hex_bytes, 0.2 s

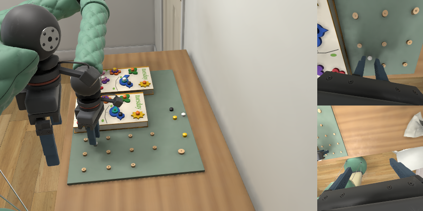R -200 433 535, 0 100 0, 18 0 -98, 110. L -212 733 906, 0 100 0, -17 0 -99, 26. Camera 775, -1 56 83, 100 1 0

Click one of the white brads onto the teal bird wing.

8007FF8008008008000007FC7F3875800800800C26
